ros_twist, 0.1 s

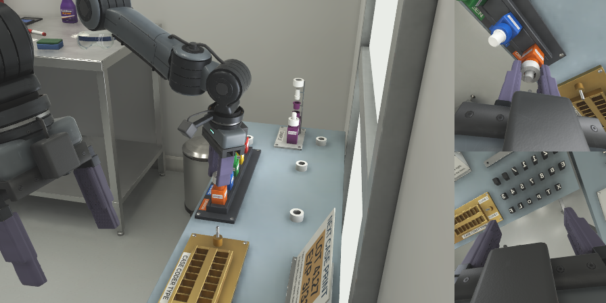R 379 -274 271, 34 0 -94, 0 -100 0, 94. L 283 198 86, -11 2 -99, 82 -56 -10, 27. Base. Camera 713 -544 586, -43 78 -46, 87 49 1

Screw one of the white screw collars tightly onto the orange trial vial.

right_twist: {linear: {x: 0.000, y: 0.000, z: 0.000}, angular: {x: 0.00, y: 0.00, z: 0.00}}
right_gripper: {position: 0.094}
left_twist: {linear: {x: -0.001, y: -0.001, z: -0.004}, angular: {x: 0.00, y: 0.00, z: 0.00}}
left_gripper: {position: 0.015}
cmd_vel: {linear: {x: 0.000, y: 0.000}, angular: {z: 0.00}}
